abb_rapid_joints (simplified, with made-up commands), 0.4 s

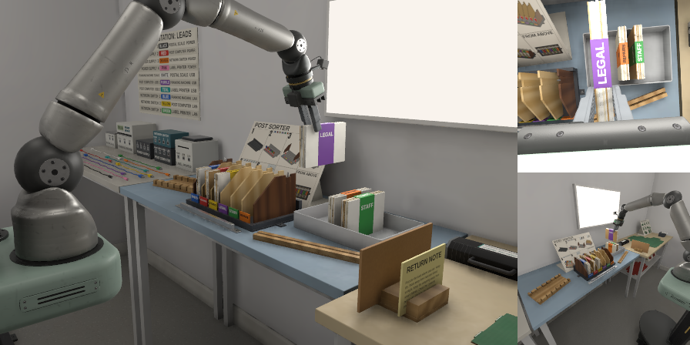R joints 4 31 6 76 -3 51 0, 708 -5 1106, 37 1 -93, 3 -100 0, 23. Torso joints 526. Base. Camera -140 -875 1238, 59 78 -21, 80 -61 0
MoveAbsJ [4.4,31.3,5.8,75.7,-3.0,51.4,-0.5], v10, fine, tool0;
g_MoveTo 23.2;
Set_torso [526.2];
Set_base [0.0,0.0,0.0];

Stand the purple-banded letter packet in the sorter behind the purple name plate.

MoveAbsJ [-6.2,27.7,4.6,81.3,-6.7,49.5,11.3], v300, fine, tool0;
g_MoveTo 0.1;
